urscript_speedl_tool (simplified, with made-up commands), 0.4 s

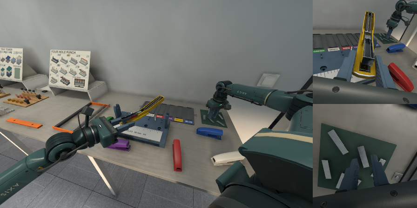R 360 440 517, -1 100 0, -97 -1 -24, 23. L -115 299 318, 70 20 69, 70 0 -71, 34. Base. Camera 1341, 0 55 83, 100 0 0

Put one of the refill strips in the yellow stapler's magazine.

right: speedl(in_tool([0.000, -0.007, 0.055, 0.01, 0.06, -0.06]), a=5)
right: rq_move(201)
left: speedl(in_tool([0.000, 0.000, 0.000, 0.00, 0.00, 0.00]), a=5)
left: rq_move(209)
set_base([0.000, 0.000, 0.000])
